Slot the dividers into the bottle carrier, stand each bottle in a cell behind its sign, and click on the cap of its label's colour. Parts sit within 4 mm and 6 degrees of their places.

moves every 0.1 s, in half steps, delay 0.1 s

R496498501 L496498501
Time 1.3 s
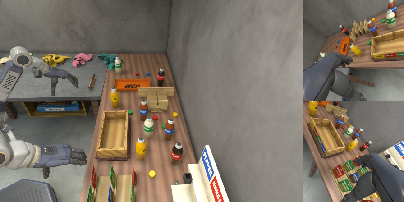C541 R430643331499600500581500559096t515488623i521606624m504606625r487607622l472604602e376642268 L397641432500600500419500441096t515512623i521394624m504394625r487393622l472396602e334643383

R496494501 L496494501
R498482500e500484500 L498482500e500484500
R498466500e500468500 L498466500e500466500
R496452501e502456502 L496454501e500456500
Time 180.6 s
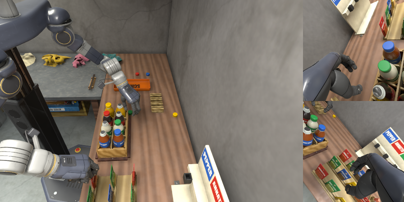C541 R447645323500600500591500541037t515521625i523573625m506573626r490540566l479539560e351617310 L479662420500600500420500560043t515482625i523424626m507424625r490460566l479461560e436644502

L500542600502486500500e406530542
L486542598502486500500e398528533
L477544594500488500500e391526524
L475554586500488500500e401506537
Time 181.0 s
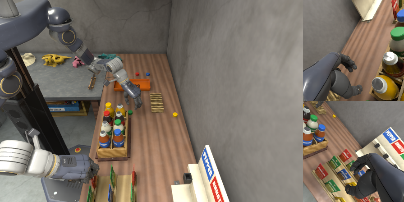C541 R447645323500600500591500541037t515521625i523573625m506573626r490540566l479539560e351617310 L479672441500600500415501552043t515482625i523424626m507424625r490460566l479461560e415651511

L476566578500486500500e413488545
L481580561500486502500
L485586539500488502500e454486525
L490570520502492502500e484482525
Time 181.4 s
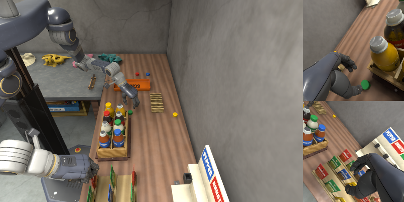C541 R447645323500600500591500541037t515521625i523573625m506573626r490540566l479539560e351617310 L474687456500600499410501544043t515482625i523424626m507424625r490460566l479461560e395651518

L496548509502494500500e497488515
L498524502
L498508502
hold
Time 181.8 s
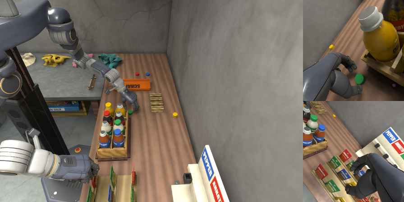C541 R447645323500600500591500541037t515521625i523573625m506573626r490540566l479539560e351616310 L474696457500600500409500541043t515482625i523424626m507424625r490460566l479461560e392649522

hold
L498512502e508494509
L500526502t500494500i500505500m500504500e515490517
L500530500t500493500m500505500e512492510
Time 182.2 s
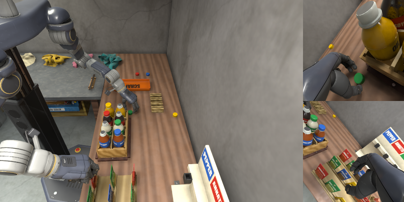C541 R447645323500600500591500541037t515521625i523573625m506573626r490540566l479539560e351616310 L474698458500600500409500540042t515482625i523425626m507424625r490460566l479461560e393648522

L498524500t500493500i500506500m500505500e502498502
L498514500t500494500i500506500m500505500
Lt500495500i500506500m500505500
Lt500494500i500506500m500505500
